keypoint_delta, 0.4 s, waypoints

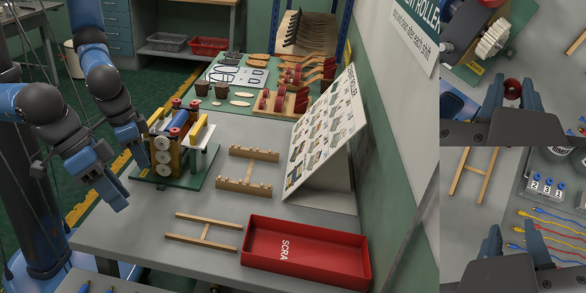R -179 461 525, 55 82 -14, 19 -28 -94, 33. L -179 519 743, 28 96 7, 27 -1 -96, 25. Base. Camera 1467, 2 54 84, 100 -3 0

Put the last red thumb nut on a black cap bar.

L512429538498501514504500491 B500500500
